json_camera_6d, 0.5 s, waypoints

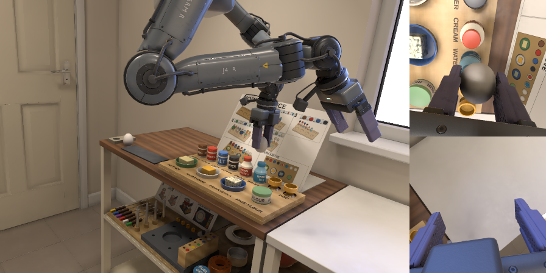R 356 -15 741, 54 78 32, 26 20 -94, 94. L 191 25 1070, -9 96 28, 77 -11 63, 43. Base. Camera 453, 9 -96 -27
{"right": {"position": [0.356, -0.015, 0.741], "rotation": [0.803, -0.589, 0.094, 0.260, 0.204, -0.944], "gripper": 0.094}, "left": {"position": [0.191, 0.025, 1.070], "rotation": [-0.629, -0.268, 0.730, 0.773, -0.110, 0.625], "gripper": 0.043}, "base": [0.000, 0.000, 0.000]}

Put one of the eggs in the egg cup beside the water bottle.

{"right": {"position": [0.355, -0.015, 0.742], "rotation": [0.803, -0.588, 0.094, 0.261, 0.205, -0.943], "gripper": 0.094}, "left": {"position": [0.235, 0.087, 1.019], "rotation": [-0.630, -0.263, 0.731, 0.772, -0.110, 0.626], "gripper": 0.037}, "base": [0.000, 0.000, 0.000]}
